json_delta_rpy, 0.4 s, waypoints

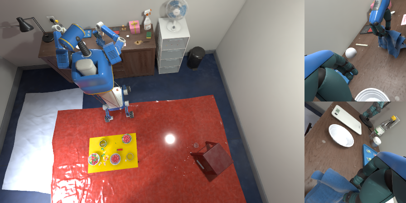R 633 23 456, 0 0 -100, 43 90 0, 0, tips 16 30 123, 21 44 124, 4 43 123. L 605 271 527, -13 -16 -98, -77 63 0, 67, tips 15 -6 124, 21 -88 125, 4 -87 125. Base. Camera -882 -444 1821, 34 -6 -94, -17 -99 0

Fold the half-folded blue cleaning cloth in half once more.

{"right": {"position": {"x": -53.8, "y": 4.5, "z": 30.5}, "rotation": {"roll": 0.0, "pitch": 0.3, "yaw": -17.5}, "thumb": {"thumb_x": 3.6, "thumb_y": 33.1, "thumb_z": -14.2}, "index": {"index_x": -3.4, "index_y": -20.7, "index_z": -12.7}, "middle": {"middle_x": 1.0, "middle_y": -8.3, "middle_z": -5.1}}, "left": {"position": {"x": -0.2, "y": 0.0, "z": -0.3}, "thumb": {"thumb_x": -0.3, "thumb_y": -0.2, "thumb_z": 0.0}, "index": {"index_x": 0.0, "index_y": -0.1, "index_z": 0.0}, "middle": {"middle_x": 0.0, "middle_y": -0.1, "middle_z": 0.0}}, "base": {"forward": 0.0, "left": 0.1, "turn_left": 0.0}}
